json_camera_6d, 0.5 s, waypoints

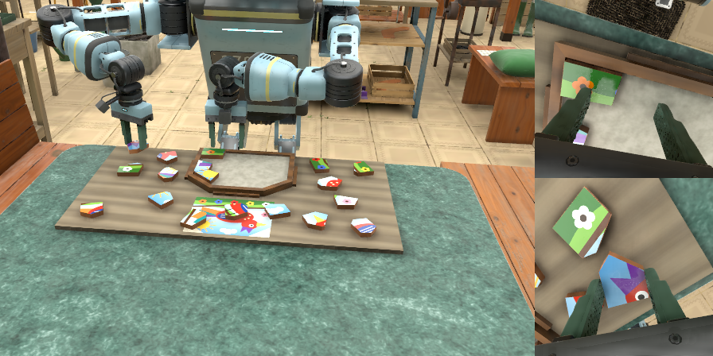R -371 -100 1448, -2 87 50, -86 -27 43, 45. L -114 -100 1458, -2 86 50, 100 4 -3, 69. Base. Camera 716, 2 -87 -50
{"right": {"position": [-0.371, -0.100, 1.448], "rotation": [-0.509, 0.423, -0.749, -0.861, -0.267, 0.434], "gripper": 0.045}, "left": {"position": [-0.114, -0.100, 1.458], "rotation": [0.047, -0.504, 0.863, 0.999, 0.041, -0.031], "gripper": 0.069}, "base": [0.000, 0.000, 0.000]}

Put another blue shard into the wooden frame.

{"right": {"position": [-0.186, -0.063, 1.388], "rotation": [-0.666, 0.367, -0.649, -0.746, -0.351, 0.566], "gripper": 0.035}, "left": {"position": [0.080, -0.082, 1.438], "rotation": [-0.145, -0.508, 0.849, 0.989, -0.060, 0.133], "gripper": 0.069}, "base": [0.000, 0.000, 0.000]}
